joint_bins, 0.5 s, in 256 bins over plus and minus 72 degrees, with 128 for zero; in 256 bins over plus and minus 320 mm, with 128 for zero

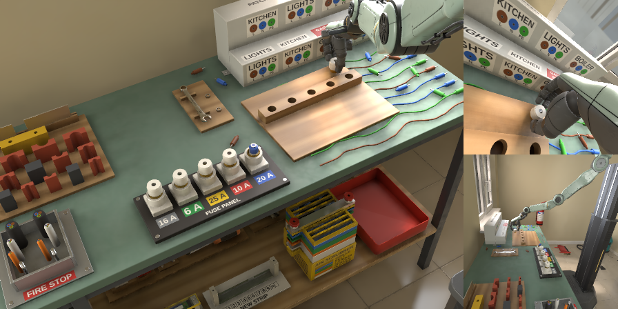R joints 26 37 34 9 -35 -14, 723 -276 45, 0 1 -100, 95 -31 -1, 39, tips 20 27 149, 31 85 150, 8 85 149, -13 48 79. Torso joints 832. Base. Camera -283 536 975, 64 -29 -71, -47 -88 -6

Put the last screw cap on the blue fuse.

128 128 128 128 128 128 61 128 131 128 128 125 128 128 126 128 128 128 128 128 128 128 128
